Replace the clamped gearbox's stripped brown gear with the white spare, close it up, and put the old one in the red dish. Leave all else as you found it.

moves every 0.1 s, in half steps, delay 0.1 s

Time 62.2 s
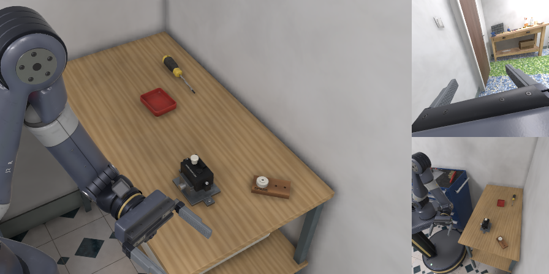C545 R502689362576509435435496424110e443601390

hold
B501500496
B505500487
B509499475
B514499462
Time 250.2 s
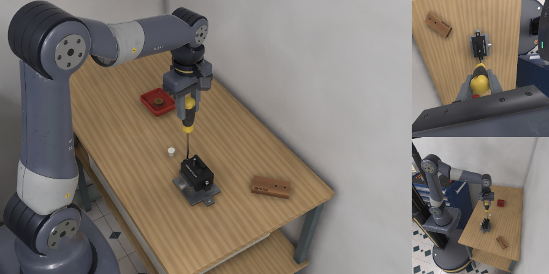C545 R501695463502600499433501426033e448606405

R500498497503382500500
R500500497501392499500
R499508499500430500500
R499514499500482500500
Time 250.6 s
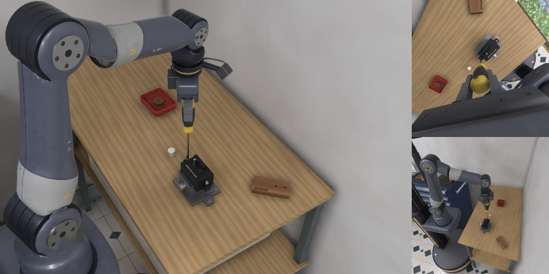C545 R501695463502600501507501400033e447606404

R501510499500544500500
R500506500500592500500
R500506500500614500500
R500506500500618500500
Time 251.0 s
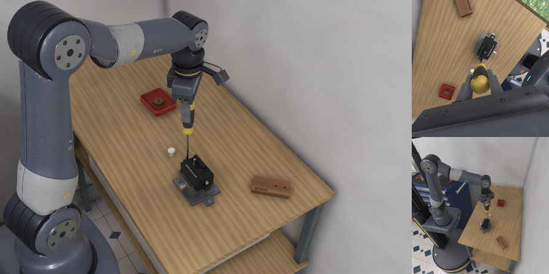C545 R501696463502600500468501405033e448606404

R500506500500620500500
R500506500500620500500
R501506499500618500500
R503506500500620500500
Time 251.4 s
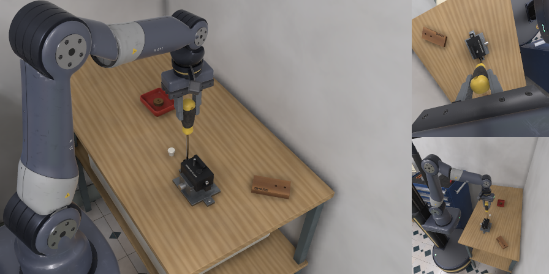C545 R501696463502600498407501464033e448606405

R503506500499620501500
R501506499500618500500
R501506499500618500500
R501506499500620500500
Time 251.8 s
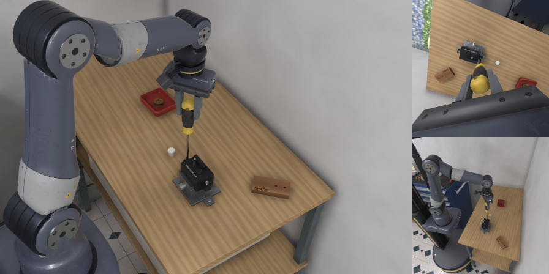C545 R501696463500600498418501557033e449607406

R501506499500620500500
R500506497500620500500
R500506497500620500500
R500506497500622500500
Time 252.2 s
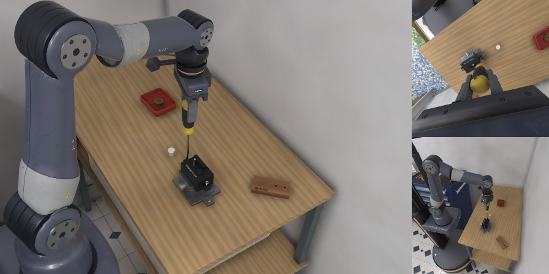C545 R501696463498600499479501598033e449607406

R501506499500622500500
R501506499500622500500
R499506499500624500500
R499506499500624500500
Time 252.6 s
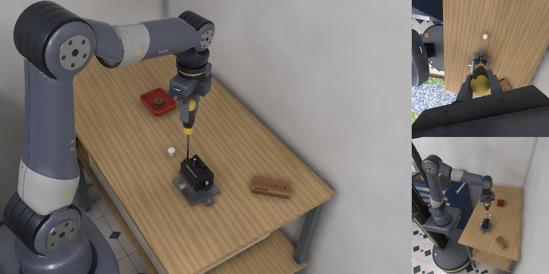C545 R501696463498600500560501580033e449606405

R499506499500624500500
R500506497499616501500
R500506497499576501500
R500506497499534501500
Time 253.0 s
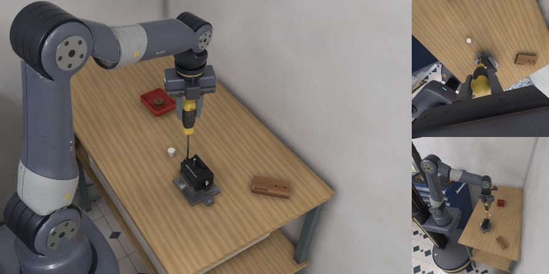C545 R501696463499600502600501509033e448606404

hold
hold
hold
hold
hold
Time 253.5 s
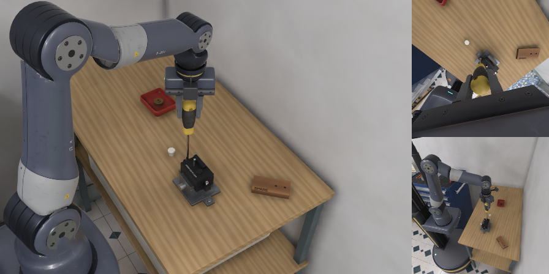C545 R501696463499600502600501504033e448606404

hold
hold
hold
hold
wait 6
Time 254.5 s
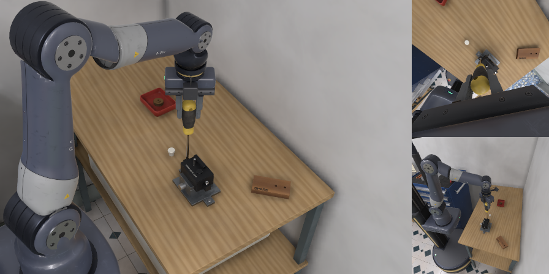C545 R501696463499600502600501504033e448606404

hold
hold
hold
hold
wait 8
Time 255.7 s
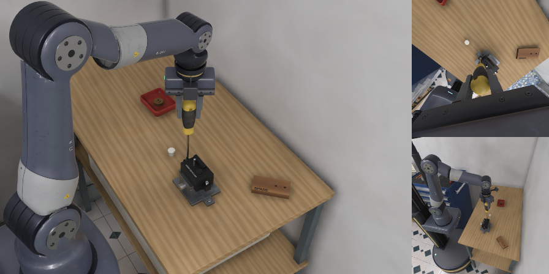C545 R501696463499600502600501504033e448606404

hold
hold
hold
hold
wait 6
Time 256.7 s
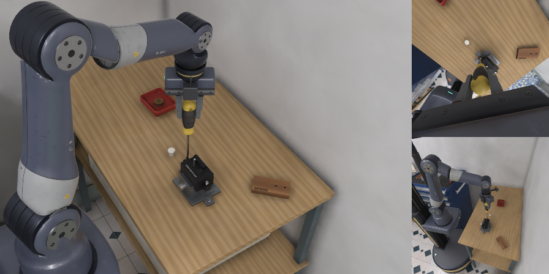C545 R501696463499600502600501504033e448606404

hold
hold
hold
hold
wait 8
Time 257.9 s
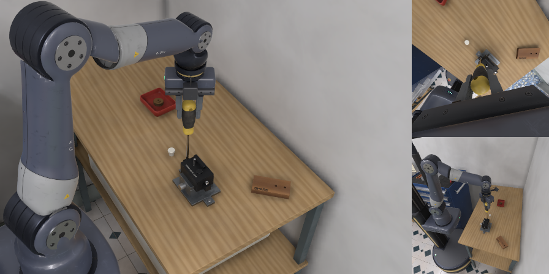C545 R501696463499600502600501504033e448606404

hold
hold
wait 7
R500492500
R500478500500498500500
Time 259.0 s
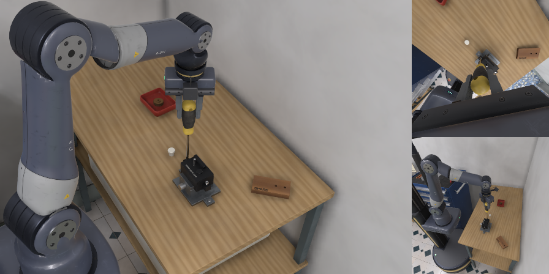C545 R501696463499600502600501504033e448606404

R500466497500480500500
R501464496501460499500
R502466491501442499500
R504468490501430499500
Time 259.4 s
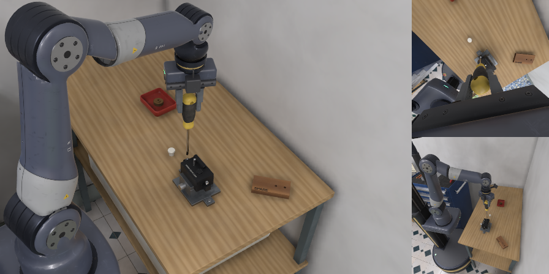C545 R501690463499600502597500524033e447605403

R506474487501426499500
R505478486500424497500
R505482486500424497500
R508484485501424499500
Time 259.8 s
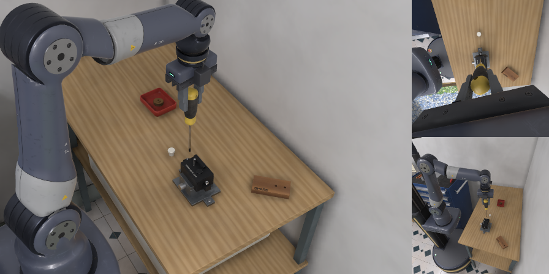C545 R502685460500600502564499576033e445605400

R509486484501422499500
R508488483500422497500
R508490483499422499500
R508492483499422499500
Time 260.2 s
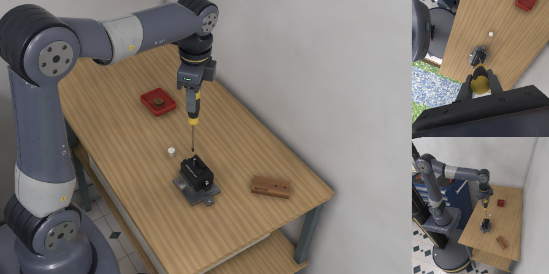C545 R504682457500600501519499598033e445604399

R509492484500422497500
R509494484500422497500
R509496484500422500500
R509496484500422500500
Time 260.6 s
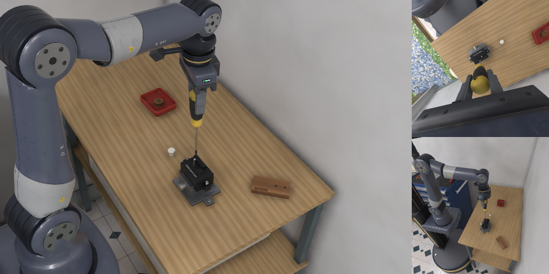C545 R506681453501600501461500592033e444604398

R510496482499422499500
R510498482499422499500
R511500485499422499500
R511500485499422499500
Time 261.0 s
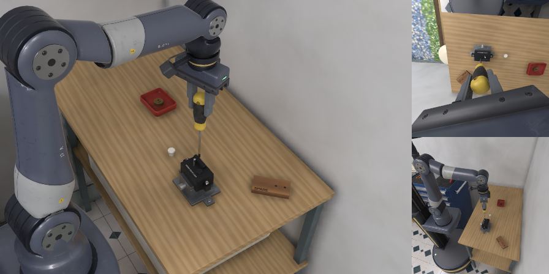C545 R508681450501600500413501549033e444604397

R511502485499422499500
R511504485500422500500
R511506485500422500500
R509508487499422499500
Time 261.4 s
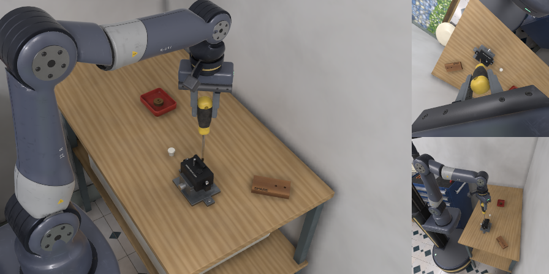C545 R510682447501600500400501500033e445604396

R509510487499422499500
R509512490499424499500
R509516490499426499500
R507520490499426499500
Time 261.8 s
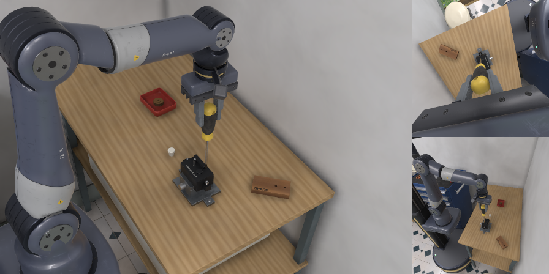C545 R512684445502600499416501446033e445604396

R505524491500436500500
R503526494499450501500
R501524499500470500500
R500522500500488500500
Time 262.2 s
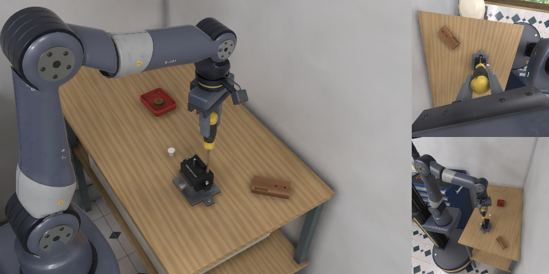C545 R513690443502600499447500415033e447604397

hold
hold
hold
hold
hold
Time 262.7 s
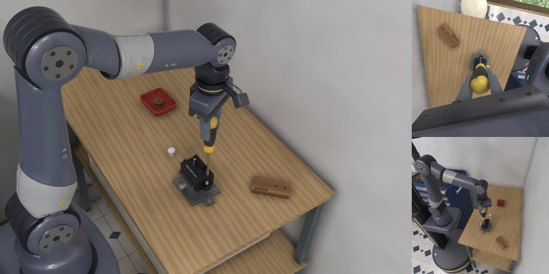C545 R513692444502600499449500414033e448605398

R500500497
hold
hold
R500498500
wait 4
R500504497
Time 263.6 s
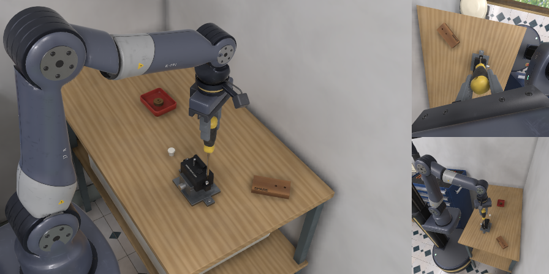C545 R513692444502600499449500414033e448605398

R501510496
R501514496
R500514497
R500512497
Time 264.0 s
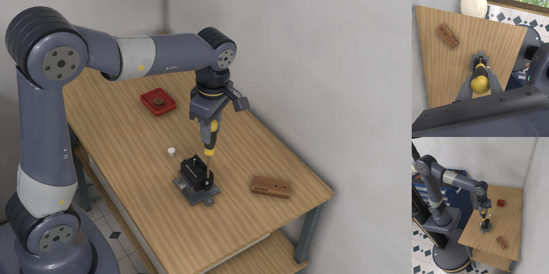C545 R514695443502600499449500414033e448605398

R500510500
R501506499
hold
hold
hold
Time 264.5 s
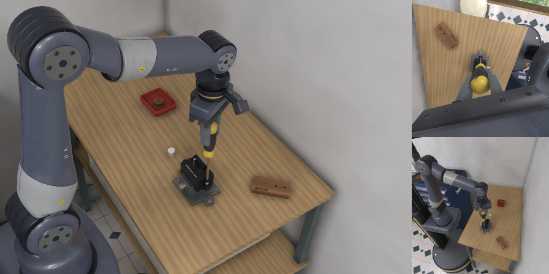C545 R513696443501600499449500414033e449605398

hold
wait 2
R501506499499506499500
R501506499499548499500
R501508499499592499500
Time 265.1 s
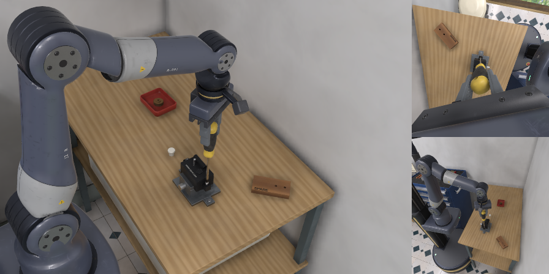C545 R513696443501600499444500417033e449605398

R501508499499612499500
R501508499499618499500
R503508500499618499500
R503508500497616500500
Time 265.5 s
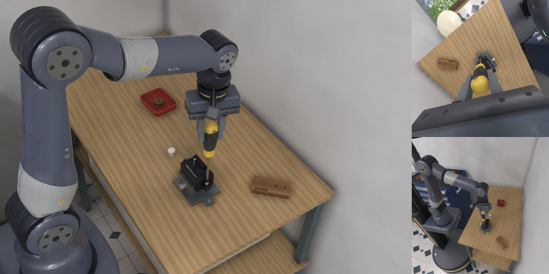C545 R514696443500600498400500496033e450605399

R503508500497620500500
R501508499499620499500
R500508497499618499500
R501508499499618499500
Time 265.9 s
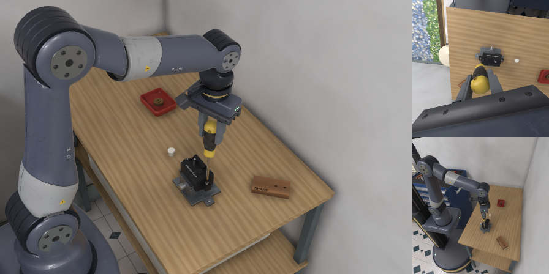C545 R514696443498600498425500566033e451606400

R501508499499618499500
R501508499499618499500
R501508496499618499500
R503508497499620499500
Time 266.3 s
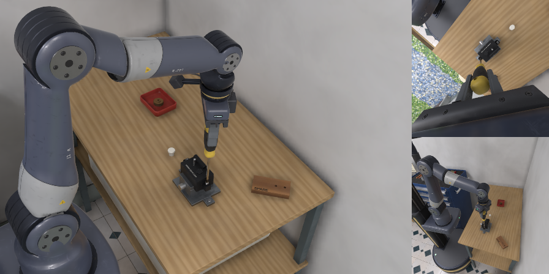C545 R514696443497600500513500599033e451606399

R501508499499620499500
R500508497499616499500
R500508497499618499500
R501508499499618499500
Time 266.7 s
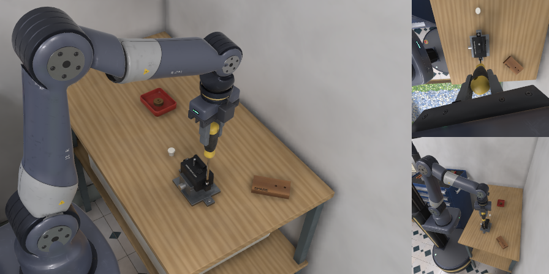C545 R514696443498600502578501563033e450605399

R501508499499620499500
R500508497499610499500
R499508499499568499500
R500508500499526499500
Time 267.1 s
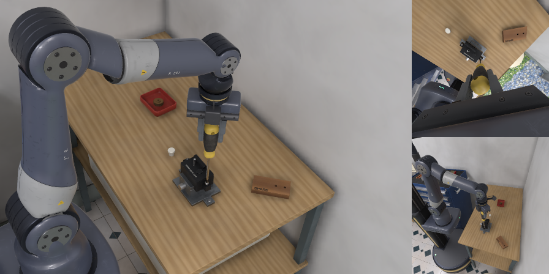C545 R514696443499600503599501486033e449605398

hold
R501508499
hold
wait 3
R501500499
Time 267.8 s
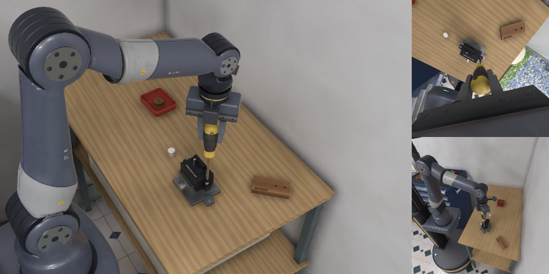C545 R514696443499600503598501481033e449605398

R500492500500492497500
R500490500501452499500
R501492499501408499500
R500498497500386500500
R499500499500384500500
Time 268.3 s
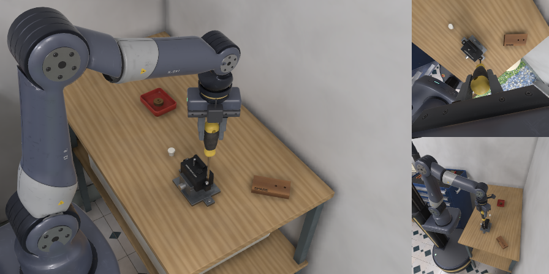C545 R514695443499600502599500516033e449605398

R500500500500382500500
R500498500503384500500
R500498500503384500500
R500498500500386500500
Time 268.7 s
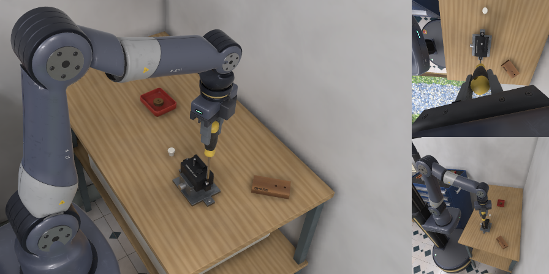C545 R514695443498600501541500591033e450605398

R500500500500384500500
R500500500500382500500
R499500499500382500500
R499498499500382500500
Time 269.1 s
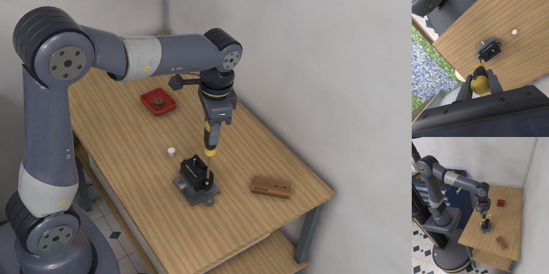C545 R514695443498600498457501590033e450605399

R499498499503384500500
R499500499503384500500
R499500499500384500500
R499498499500384500500
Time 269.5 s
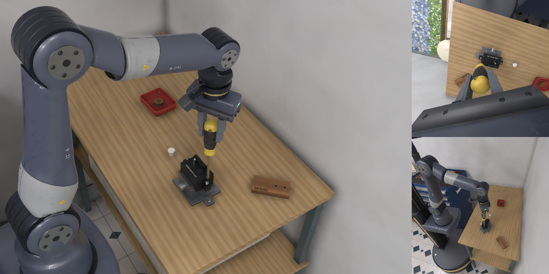C545 R514695443499600498406500535033e450605399

R499498499501384499500
R500500497501384499500
R500498497500384500500
R500498497500384500500
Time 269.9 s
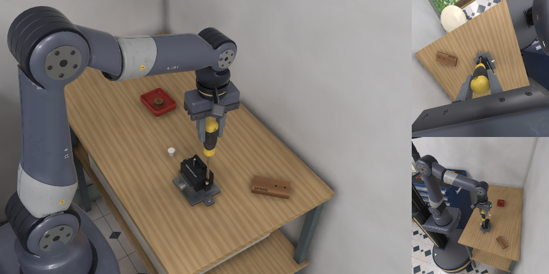C545 R514695443502600498413501451033e449605398

R499498499503384500500
R499500499503392500500
R500508497500432500500
R501514499500484500500
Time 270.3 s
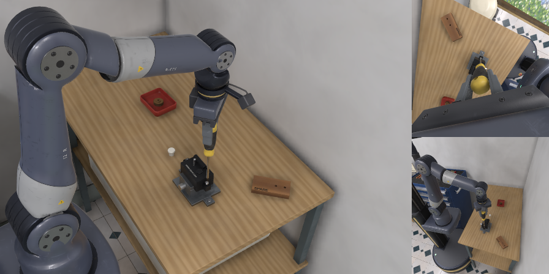C545 R513695443502600500479501402033e448605398

R500510500500544500500
R500506500499592499500
R500506500499614499500
R503506500500620500500
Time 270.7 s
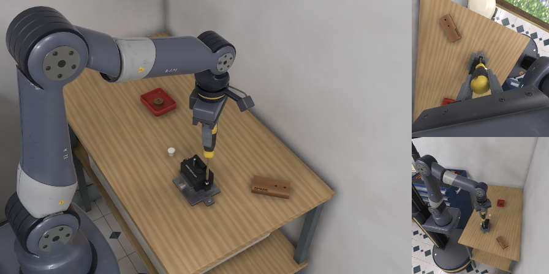C545 R513696443502600499457500409033e449605398

R503506500500620500500
R503506500499620499500
R500506500499618499500
R501506499499618499500
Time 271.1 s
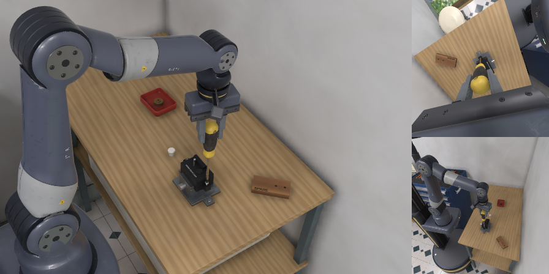C545 R513696443500600498403500475033e450605399

R501506499499618499500
R503506500499620499500
R501506499499618499500
R503506497499618499500
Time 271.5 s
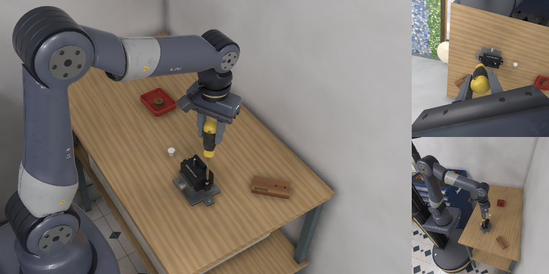C545 R513696443499600498418500558033e450606399

R503506497499620499500
R503506497499620499500
R503506497499620499500
R503506497499620499500
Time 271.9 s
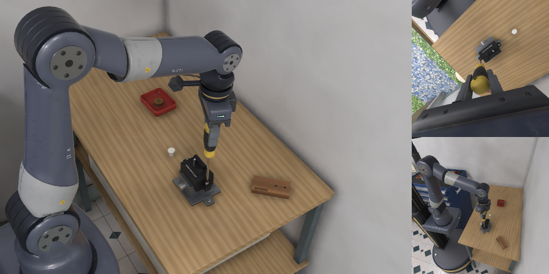C545 R514696443497600500491500600033e451606399

R500506497499618499500
R500506497499620499500
R500506497499620499500
R501506499497620500500
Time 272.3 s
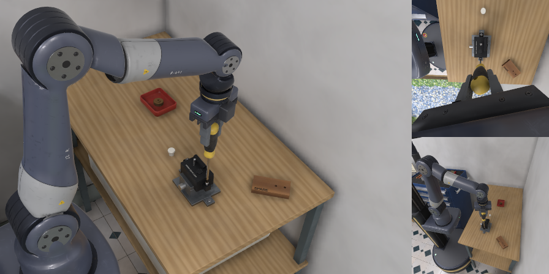C545 R514696443498600502571500571033e450605398

R500506497497620500500
R500506497499612499500
R500506497499570499500
R501506499499526499500
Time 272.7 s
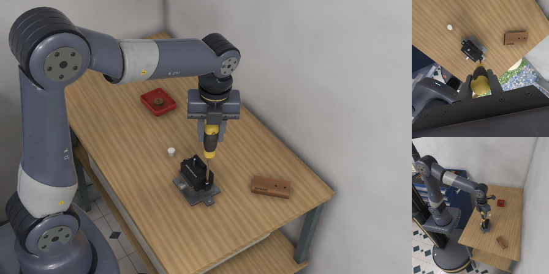C545 R514696443499600503600501493033e449605398

R500506500499506499500
hold
hold
hold
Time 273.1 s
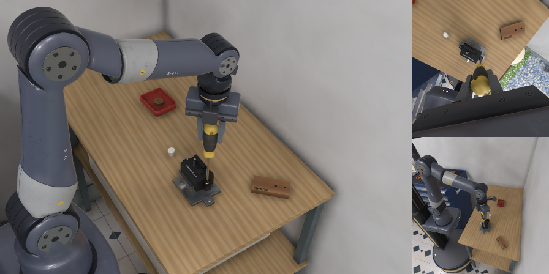C545 R514696443500600503598501482033e449605398

hold
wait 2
R501498499
R501492499500494500500
R501490499501452499500
